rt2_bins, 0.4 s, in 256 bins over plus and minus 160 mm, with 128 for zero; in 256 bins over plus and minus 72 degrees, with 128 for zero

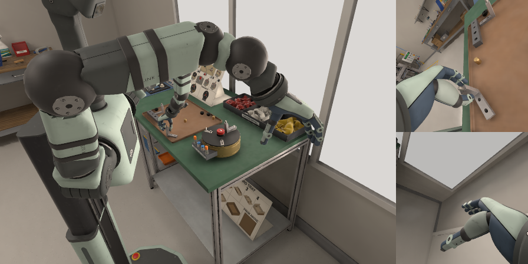R 525 -249 458, 0 0 -100, 100 0 0, 81, tips 13 -10 103, 18 89 104, 3 89 105, -11 90 102. L 181 502 49, 1 1 -100, 89 -45 0, 26, tips 13 -20 105, 20 -59 105, 5 -58 105, -8 -34 55. Base. Camera 336 -665 762, 1 84 -54, 100 -6 -7

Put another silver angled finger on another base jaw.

0 128 128 128 128 128 128 0 128 128 128 128 128 128 128 128 128 128 128 128 128 128 128 128 128 128 206 128 124 128 128 132 128 129 132 128 128 128 128 128 128 128
